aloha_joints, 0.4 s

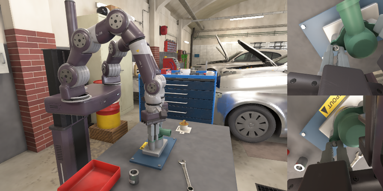R joints -1 29 27 103 0 21 -135, 416 -187 93, -1 0 -100, 70 72 -1, 12. L joints -37 41 22 82 -1 34 -6, 416 -81 93, 1 0 -100, -69 -72 -1, 12. Torso joints 786. Base. Camera 545 -829 433, -25 94 -23, 97 25 -2
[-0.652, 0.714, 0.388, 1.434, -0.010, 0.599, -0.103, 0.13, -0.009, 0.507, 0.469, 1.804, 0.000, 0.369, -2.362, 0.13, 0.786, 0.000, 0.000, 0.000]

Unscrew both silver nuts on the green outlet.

[-0.651, 0.711, 0.390, 1.437, 0.000, 0.596, -0.041, 0.29, -0.005, 0.507, 0.469, 1.802, 0.023, 0.368, -2.466, 0.29, 0.786, 0.000, 0.000, 0.000]
